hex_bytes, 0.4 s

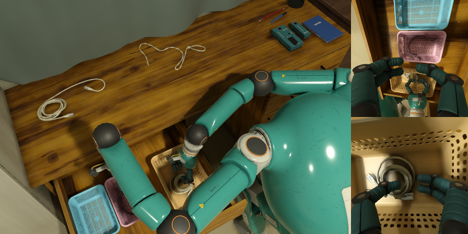R -23 1140 513, -27 94 -19, -43 6 90, 30, tips 0 -24 129, 12 22 131, -12 23 131. L -197 951 402, 5 99 -16, -41 16 90, 22, tips 0 20 130, 12 -19 131, -12 -19 131. Camera 1159, -3 82 57, 100 4 0

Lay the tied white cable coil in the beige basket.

8097FC7D3800800800C0E80080080D800800800800800800800800800800800800D39800800800800800800800800800
